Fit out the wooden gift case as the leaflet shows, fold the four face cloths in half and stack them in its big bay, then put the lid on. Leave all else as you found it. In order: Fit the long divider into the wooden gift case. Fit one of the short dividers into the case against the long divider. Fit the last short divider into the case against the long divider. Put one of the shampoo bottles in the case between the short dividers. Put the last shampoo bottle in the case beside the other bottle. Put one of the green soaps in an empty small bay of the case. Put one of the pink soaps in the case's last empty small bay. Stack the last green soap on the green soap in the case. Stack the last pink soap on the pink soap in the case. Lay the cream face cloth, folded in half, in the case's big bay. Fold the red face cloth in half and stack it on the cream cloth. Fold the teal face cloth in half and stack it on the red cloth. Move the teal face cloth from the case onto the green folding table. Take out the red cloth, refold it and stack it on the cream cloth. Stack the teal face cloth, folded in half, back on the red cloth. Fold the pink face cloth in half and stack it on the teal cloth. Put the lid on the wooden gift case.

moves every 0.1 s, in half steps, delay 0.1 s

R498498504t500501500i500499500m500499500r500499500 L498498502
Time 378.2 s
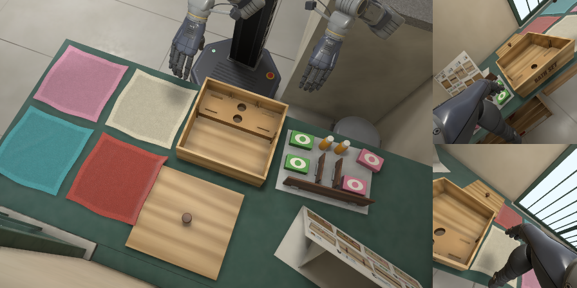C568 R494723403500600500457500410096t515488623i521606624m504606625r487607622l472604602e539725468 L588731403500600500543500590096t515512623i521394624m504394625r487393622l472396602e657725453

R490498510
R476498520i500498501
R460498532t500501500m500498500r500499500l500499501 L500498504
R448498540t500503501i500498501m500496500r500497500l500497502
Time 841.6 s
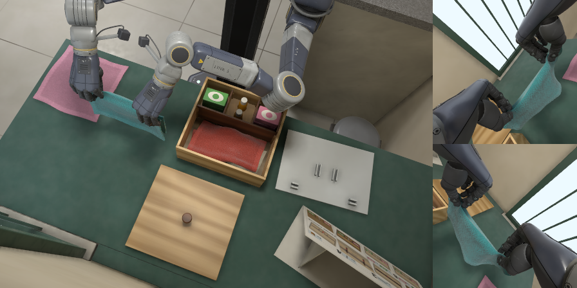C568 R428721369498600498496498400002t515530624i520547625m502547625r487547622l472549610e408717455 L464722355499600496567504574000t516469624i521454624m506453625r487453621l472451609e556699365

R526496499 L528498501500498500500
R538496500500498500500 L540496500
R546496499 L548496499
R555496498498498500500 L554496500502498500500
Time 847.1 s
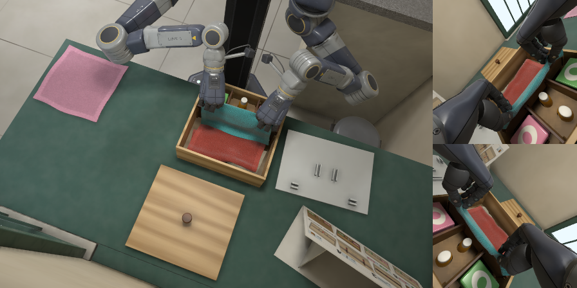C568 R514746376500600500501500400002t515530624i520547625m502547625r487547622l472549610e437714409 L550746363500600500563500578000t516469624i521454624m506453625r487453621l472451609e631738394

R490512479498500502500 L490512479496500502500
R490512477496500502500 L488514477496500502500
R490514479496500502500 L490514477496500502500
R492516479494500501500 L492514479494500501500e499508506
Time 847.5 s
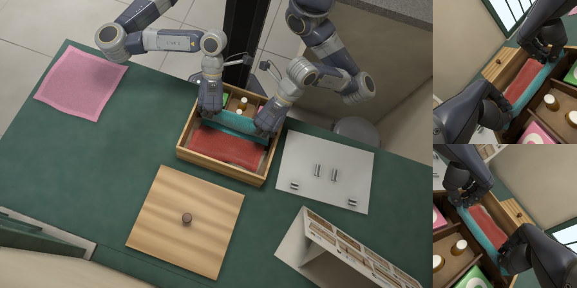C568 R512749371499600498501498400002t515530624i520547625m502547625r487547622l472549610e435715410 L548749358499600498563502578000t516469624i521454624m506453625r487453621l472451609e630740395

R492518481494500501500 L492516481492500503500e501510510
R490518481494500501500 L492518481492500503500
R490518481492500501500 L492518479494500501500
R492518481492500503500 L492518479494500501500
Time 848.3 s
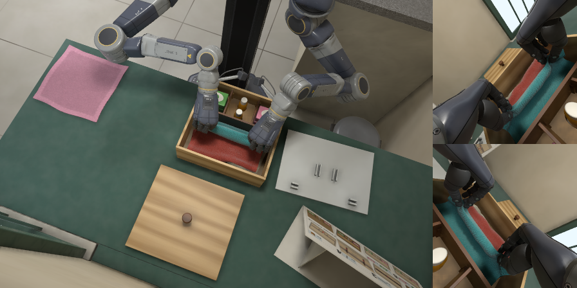C568 R508757361496599489502489401002t515531624i521547625m502547626r487547622l472549610e434719413 L545757348496599488563512577000t516469624i521454624m506453625r487453621l472451609e628747399

R492520481490500503500e498504504 L492518481492500503500
R492518483490500503500 L492520483490500503500
R492518483490500503500 L494518483490500503500
R494518485490500503500 L494518485490500503500
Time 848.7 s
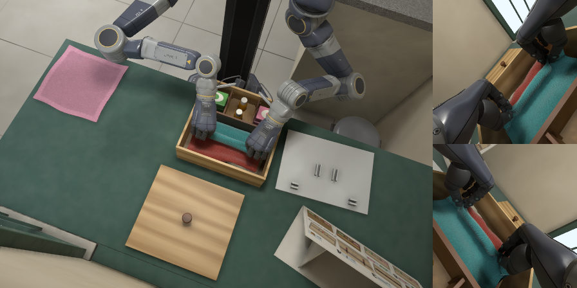C568 R507762356493598482502482402002t515531624i521548625m502547626r487547622l472549610e433721414 L543762343494598481563519576000t516469624i521454624m506453625r487453621l472451609e627751403

R494516485490500503500 L493516487492500503500
R495516487492500503500 L495514489494500503500
R495514491 L497514490494500501500
R497512494496500502500 L497512494496500502500
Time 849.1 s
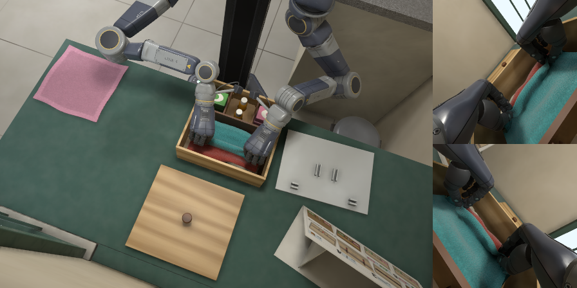C568 R505766353491597476503476403002t515531624i521548625m502547626r487547622l472549610e433723414 L542766340492597476562524574000t516469624i521454624m506453625r487453621l472451609e626754406

R496510496 L498510496496500502500
R498506500498500500500
hold
L500500500
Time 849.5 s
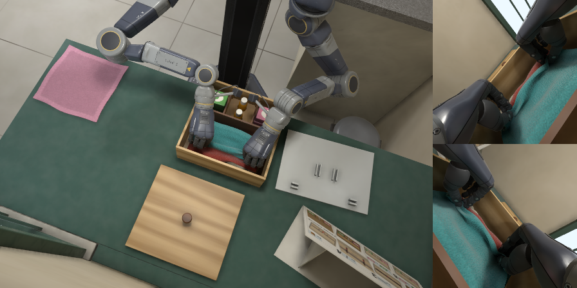C568 R505768352491596474503474403002t515531624i521548625m502547626r487547622l472549610e433724415 L542767339491596474562526574000t516469624i521454624m506453625r487453621l472451609e626755407

hold
hold
R500494500496500502500 L500498500496500502500
R498490498492500503500 L500494498492500503500
R498488496488500503500 L498490496490500503500
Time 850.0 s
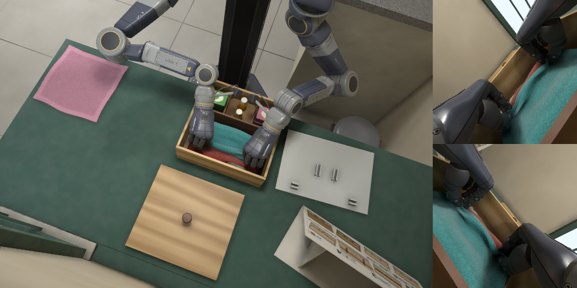C568 R505767351490595472503472404002t515531624i521548625m502547626r487547622l472549610e433724415 L542767338490595471562529573000t516469624i521454624m506453625r487453621l472451609e625756408

R496488496486500502500e500496500 L497488494487500505500
R495488493487500505500e500492498 L495488493487500505500
R497488494487500505500e502492496 L497488494487500505500
R498492496490500503500e502498498 L497492494490500503500
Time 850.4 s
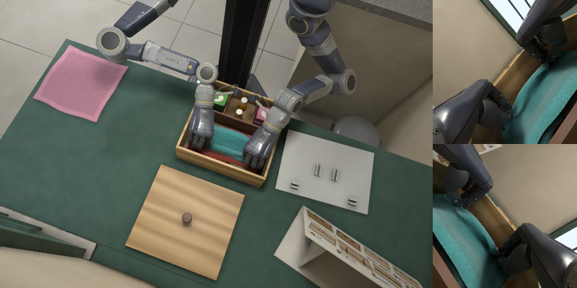C568 R504764349487592462504463407002t515531624i521548625m502548626r487547622l472549610e433723414 L541764336487592463561537570000t516469624i522454624m506453625r487453621l472451609e625757411

R498494496494500503500e500502500 L498494496494500501500
hold
hold
L498500502
hold
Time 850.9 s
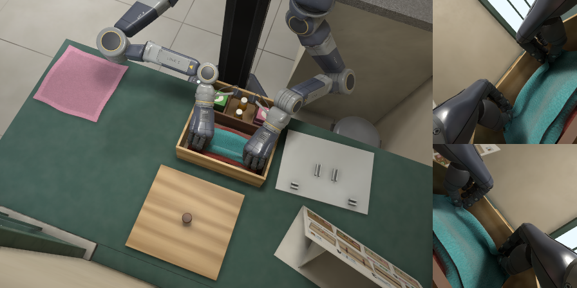C568 R504763348486591460504460408002t515531624i521548625m502548626r487547622l472549610e433723414 L540764335487591461560539569000t516468624i522454624m506453625r487453621l472451609e624758412

Li498513494
R498500502t502521494i499491496m502496497r500502500l500503500 L500500502498500502500t501481494i498507497m499503498r500497501l500497501
R498502504t501512498i500501499m501503498r500507500l500507500 L502500504t500489498i500494501m499495499r500493501l499494501
R501502508502500498500t500501500i501513501m501513499r500515500l499514500 L501498508500500500500t500500501i501486501m499490499r500486501l500486500
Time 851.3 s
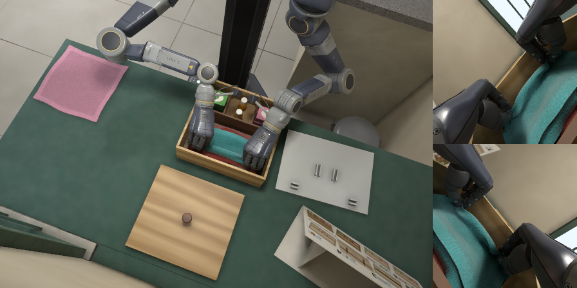C568 R504764348486591460504460408002t515532624i520549625m503550626r487550622l472552610e433723414 L540764335486590460560540569001t515468624i520452625m505451625r487450622l472448610e624758413

R503500510t500505500i501509500m501508499r500508500l500508500 L503498510504500498500t500496501i501489501m499490500r500492500l500493500
R503496512504500498500t500495500i501515499m502515500r501508499l500508500 L503498512504500498500t499507501i501482498m499484500r500487500l500489500
R503496512504500498500t500499500i500507499m501505500r500503500 L503496512504500498500t500501500i500494500m500494501r500497499l500496500e509492493
R503496510504500498500t500490500i500511500m500510500r500509500l500510500 L503496512504500498500t500509499i500491500m500490500r500491500l500490500
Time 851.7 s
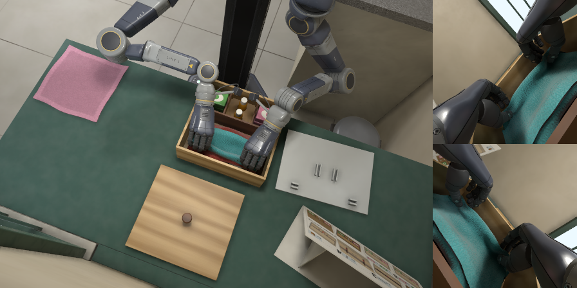C568 R504764350487592463504463407017t515531624i521564625m504564625r488561621l472563610e433723415 L541764337487592462561537570019t515469625i521435625m504436625r487436622l472436610e625757413

R503496510504500498500t500496500i500503500m500502500r500506500l500506500 L503496510504500498500t500503499i500499500m500498500r500497500l500495500
R503496510506500497500t500488500i500510500m500510500r500512500l500512499 L503496510506500499500t500511500i500491500m500490500r500489500l501490500
R503494510508500497500t500496500i500502500m500503500r500505500l500504499 L501494510508500497500t500503500i500497500m500498500r500497500l500496500
R503494510508500497500t500489500i500510500m500510500r500511500l500511500 L501492510508500497500t500510500i500490500m500490500r500490500l500490499
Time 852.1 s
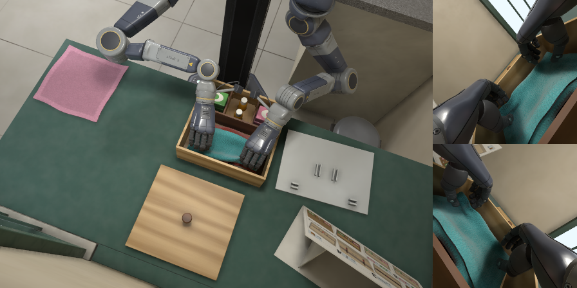C568 R505763352489594467503467406034t515522624i521572625m504571625r488572622l472574609e433723414 L542763339488594467561533572033t515477624i521429625m504429625r487428622l473427610e626756410

R503494508508500497500t500492500m500508500r500508500l501507500 L501492508508500497500t500509500i500492500m500492500r500492500l500491499
R501494506506500499500i500507500l501507500 L501494506506500497500
R500496504504500498500 L502496504504500498500
Rl500501500
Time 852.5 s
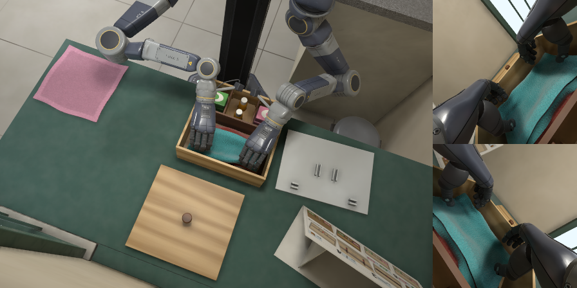C568 R506762353490596472503472404049t515515624i521579625m504579625r488580622l473581609e433722414 L542762340490595471562529573049t515485624i521421625m504421625r487421622l473418609e627754407

hold
hold
R500486502504500498500l500501500e500486496 L500488502504500498500
R500474502506500499500t500499500i500501500m500501500r500501500e499478494 L500476502506500497500t500501500i500499500m500499500r500499500l500499500
R500464502508500499500e501478492 L500464502509500495500
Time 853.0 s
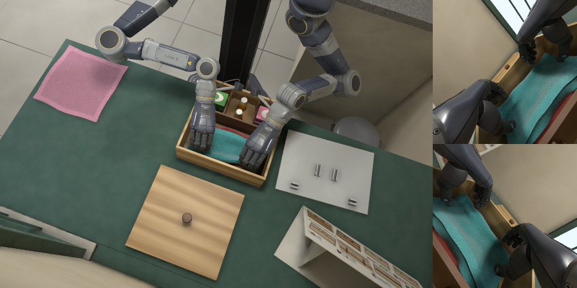C568 R505760353491596474502474403050t515514624i521579625m504579625r488580622l473582609e433720414 L542760341490596474562527574050t515486624i521421625m504421625r487420622l473418609e627751404

R500456502510500497500e501476492 L500456502513500495500i500499500
R498450500515500496500e497472494 L498450500515500494500
R494448497517500494500e501472494 L494448497517500494500
R490448497517500494500e498472496 L490448495517500494500
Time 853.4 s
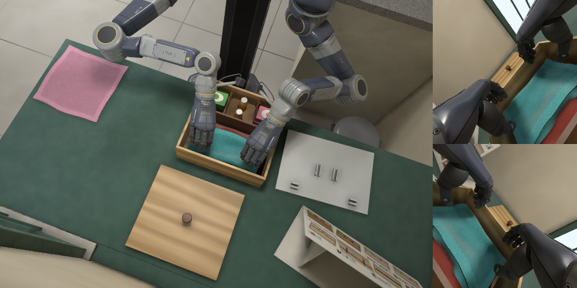C568 R505751353494598483502483401051t515514624i521580625m504580625r488580622l473582609e433714412 L542751341495598483563516576051t515486624i521420625m504420625r487420622l473417609e626741391

R489450495515500494500e500472496 L487448495515500496500
R485452494515500496500 L485450494513500495500
R482456496513500495500 L482456496513500495500
R484464498508500497500 L484464496510500497500
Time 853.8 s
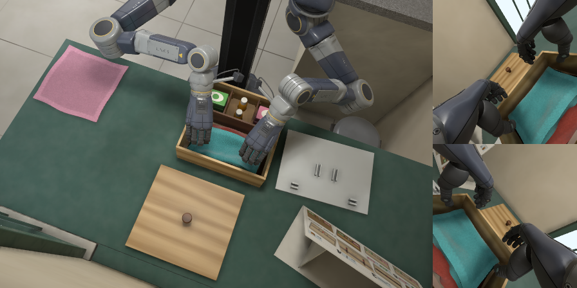C568 R503740352498600495501495400051t515514624i521580625m504580625r488581622l473582609e432709412 L540741339498600494563505577051t515487624i521420625m504420625r487420622l473417609e621729380

R486474497506500497500 L486472498506500499500
R492484499 L492484499
hold
hold
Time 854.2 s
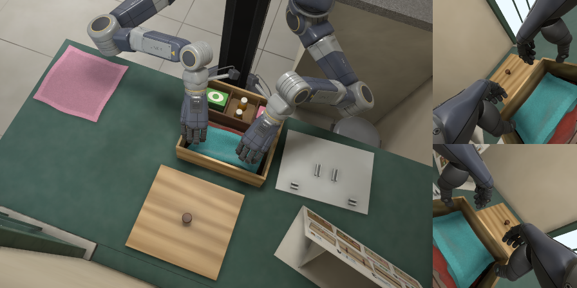C568 R501736352500600499502499400051t515514624i521580625m504580625r488581622l473582609e432707412 L537736339499600499563501577051t515487624i521420625m504420625r487420622l473417609e619726376

hold
R505510507t500499500i500501500m500501500r500501500l500502500 L505510509t500501500i500499500m500499500r500498500l500499500
R511520513t500497500i500503500m500503500r500503500l500503500 L510518515t500503500i500497500m500497500r500497500l500498501
R516528520498500502500r500503500l500503500 L516526520498500500500
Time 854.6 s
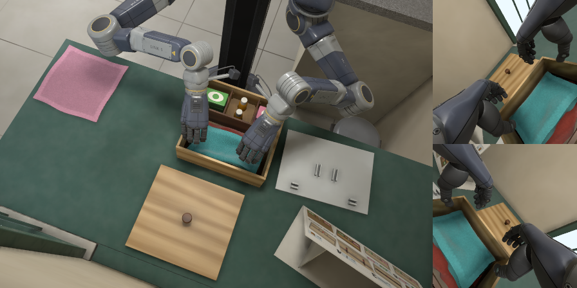C568 R502738353500600499502499400053t515513624i521581625m504581625r488582622l473584609e432709412 L539738340499600499563502577053t515487624i521419625m504419625r487418622l473416609e620728378

R520534522t500496500i500504500m500503500r500504500l500503500e504512498 L520534522t500504500i500496500m500497500r500497500l500497500e523526529
R520540522t500497500m500503500r500503500e504514498 L522540522498500500500i500497500m500497500r500497500l500497500
R520542522498500500500l500502500 L520540522
R516544520 L514542522498500500500
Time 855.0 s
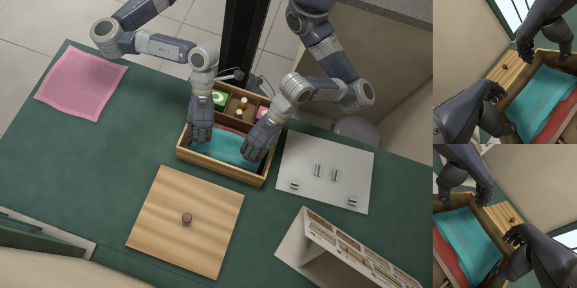C568 R506746357499600497501497400061t515509624i521585625m504585625r487585622l472588609e433712412 L543746344499600497563503577061t515491624i521415625m504415625r487415622l473412609e625735386

R510546517498500502500 L510546517
R506548515 L506548515498500502500
R505548513498500500500e501524506 L505548513498500502500
R501544508e499522508 L503544510
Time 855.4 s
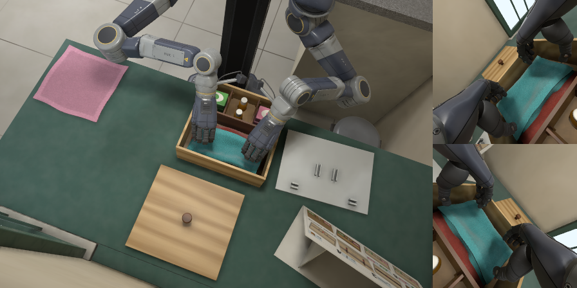C568 R508757360498600496501496400061t515509624i521585625m504585625r487586622l472588609e434718412 L545757347498600496563504577061t515491624i521415625m504415625r487414622l473412609e627743394

R499542506498500500500e499520508 L501542506
R500538504e499516506 L500538504
R500534504 L500532502
R500526504 L500526502
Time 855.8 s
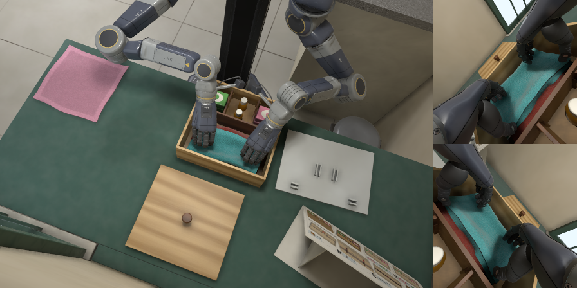C568 R508766361498600495501495400061t515509624i521585625m504585625r487586622l472588609e433722414 L545765348499600496563504577061t515491624i521415625m504415625r487414622l473412609e627748400

R498518502 L500520502
R498510502 L500510504
hold
hold
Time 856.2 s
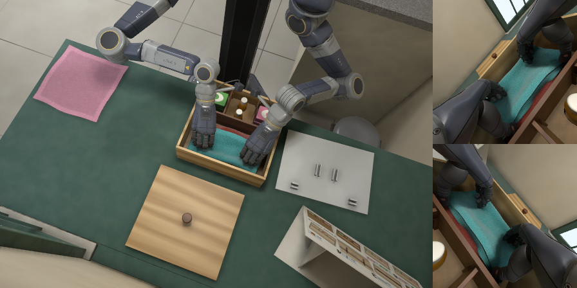C568 R508768361498600495501495400061t515509624i521585625m504585625r487586622l472588609e433723414 L545768348498600495563505577061t515491624i521415625m504415625r487414622l473412609e627750402

hold
R500504502 L500504500
R500508502 L500508500498500500500
R500506502 L500506500
R500502502 L500502502
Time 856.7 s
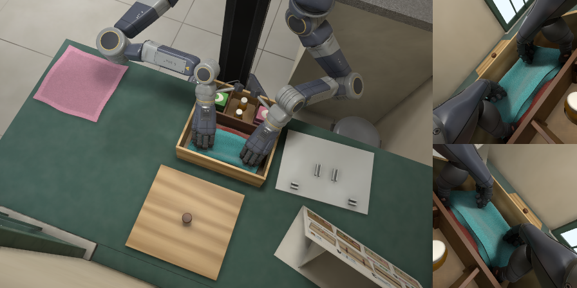C568 R508770361498600495501495400061t515509624i521585625m504585625r487586622l472588609e433724415 L545769348498600495563505577061t515491624i521415625m504415625r487414622l473412609e627751403

L500502502
Ri499501500
hold
Rt500502500i500499500r500494500l500493500 Lt500498500r500506500l500506500
Rt501511500i500494500m500497500 Lt501489500i500505500m500503500
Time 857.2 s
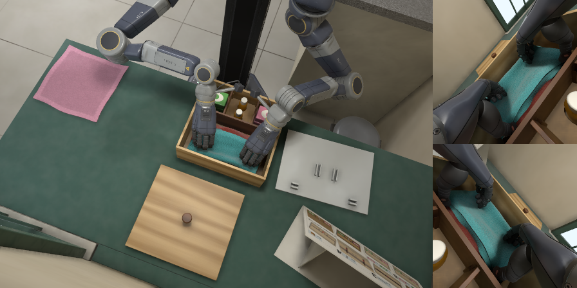C568 R508770361498600495501495400061t515509624i521585625m504585625r487585622l473586609e433724415 L545770348498600494563505577061t515491624i521415625m504415625r487415622l473414610e627751403

Rt501520498i500489500m500495500 Lt501480498i499510499m500505499
Rt502524496i500486499m500493499r500497500l500498500 Lt502476496i499513499m500507499l499501499
Rt501521496i500487499m500491499r500495500l500496500 Lt501479496i500513499m500509499r500505500l500504500
Rt501514497i500489498m500490499r500492500l500493500 Lt501486497i500511499m500510500r500508500l500507500
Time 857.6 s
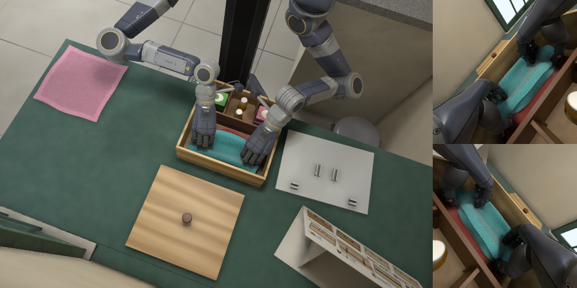C568 R508770361498600495501495400029t516532621i521573625m504579624r487579622l472580609e433724415 L545770348498600495563505577029t516467621i521426625m504421624r487421622l473419609e627751403

Rt500510497i500490498m500491499r500491500l500492500 L500498502t500491498i500510499m500510500r500509500l500508500
Rt500507498i500491498m500492499r500492500l500492500 Li500509499m500508500r500508500l500508500
Rt500508498i500490499m500494500r500494500l500494500 Lt500493498i500509498m500508499r500507500l500507500
R500498504m500494500r500495500l500496500 Li500508499m500506499r500506500l500506500
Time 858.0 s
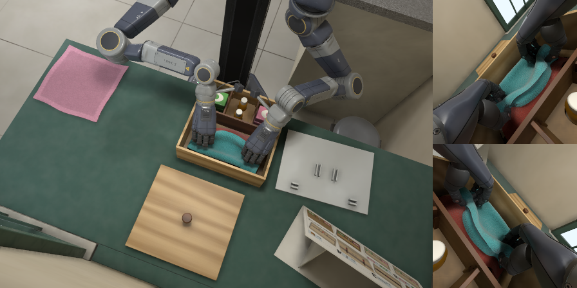C568 R508770360498600495501495400016t516537621i521568624m504570624r487570622l472570609e434724415 L545770348498600495563505577012t517460620i521434624m504431624r487431622l473429609e627751403

Rt501509497i499490498m500495499r500496500l500497500 L500498502t500493498i500508498m500506499r500505500l500505500
Rt501510497i499489498m500494499r500495500l500496500 Lt500493498i500509498m500505499r500504500l500504500
R498498502t501511496i499489497m500494498 L502498502t500492498m500505499r500504500
Rm500494499r500496499 Lt500492497i499509498m500505499l500502500
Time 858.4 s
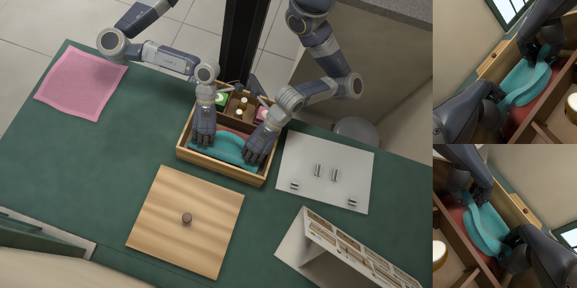C568 R508769361498600495502495400014t516538621i521566625m504567624r487565622l472566609e434724415 L545769348498600495563505577008t517458620i521436624m504434624r487436622l473435609e627751402

Rt501512496i500489497m500494499r500496499l500498500 Lt500491497i499510498r500503499l500502500
L500498502m501505499r500503499l500502500
Ri499488497l500498500 Lt500490497i500511497m501506499l500502500
Rt501513496m500494499r500497500 Lt500489496r500503500l500502500
Rm500494498l500498500 Li499511497m500506498
Rt501514495i500487496m500493498 Li499512497m500507498r500502500l500502500
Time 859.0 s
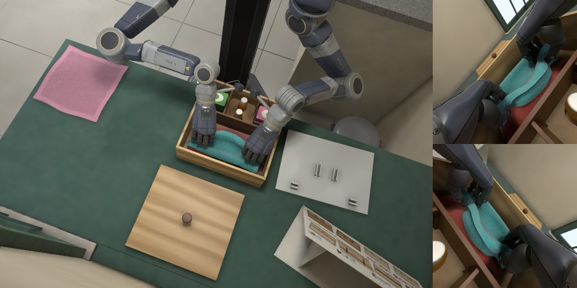C568 R508769360498600495502495400012t517538622i521565625m504566625r487562622l472562609e433724415 L545769348498600495563505577006t517458621i521436625m504436625r487440622l473438609e627751402

Rr500497500l500498500
Rt501514494 Lt500488495r500502500
Ri499487496m500493498 Li500513496l500501500
Lt500487495m500507498r500502500
Ll500501500
R498496504500502500500 L502496502m500507497
R498492504t501515494 L502492502502500500500t500486495i499513496r501502500l499501500
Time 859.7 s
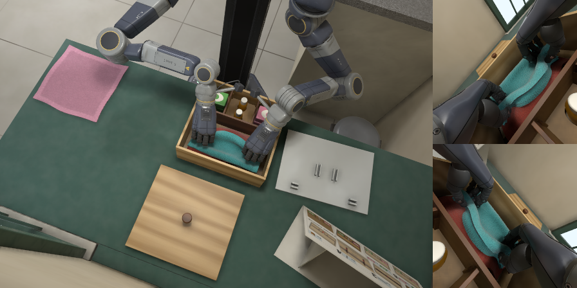C568 R508769360498600495501495400011t517538622i521565625m504565625r487561623l472561609e434724415 L545769348498600495563505577006t517458622i522437625m504437626r487442622l473440609e627750402

R496488502502502500500r501498499 L500488500
R496484500504500498500 L498486500504500498500e502482478
R496480498504500498500i499486496r500498499 L498482498504500498500t500486494m501507497l500501500
R496478498504500498500 L498478496504500498500i499514495r500501499
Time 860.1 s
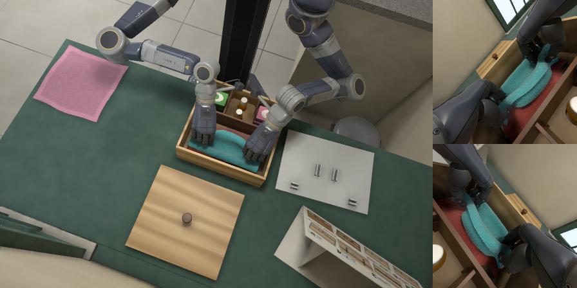C568 R508766360499600497501497400011t517538622i521564625m504564625r488560622l472561609e433722414 L545766347499600497563503577005t517458622i522437626m504438625r488443622l472441609e627747399

R496478498504500498500l500499500 L498478498504500498500
R496478498m500493498r500498500 L498478498504500498500
R498480498502502500500t501516494 L498480498
R498484500e498486496 L500484500
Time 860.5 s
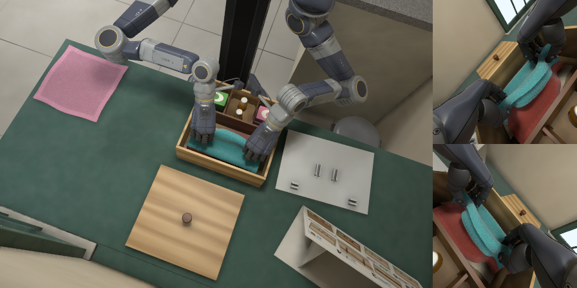C568 R508762359500600500501500400011t517538622i521564625m504564626r487560622l472560609e434720413 L544762346500600500563500577005t517458622i522437626m505438625r488444621l472442609e626744394

R498492500500500500500r501498499 L500490502
R498498502i500486496l501499500 L500496502
hold
Rm501493497r500498500
Rt501518493
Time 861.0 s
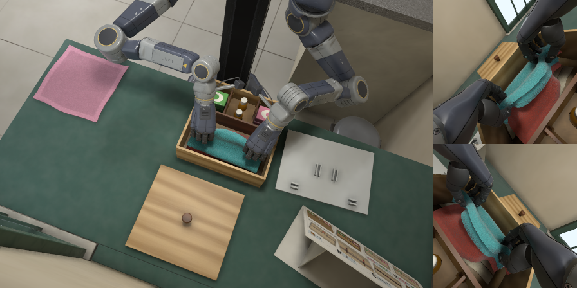C568 R508761359500600500501500400011t517538623i522563626m504563625r488558622l473559609e433719413 L545761346500600500563500577005t517458622i522437626m505438625r488444621l472442609e626744394

Rt501517493
Rt500511496i499490497m500496498r500501499l499502500
Rt499499500i499498499m500500499r500505499l499507500
Rt498491502i499503500m500503500r500508499l500508500
Rt498490502m500503500r500508500l500508500
Rt498491501i500502499m500503500r500504500
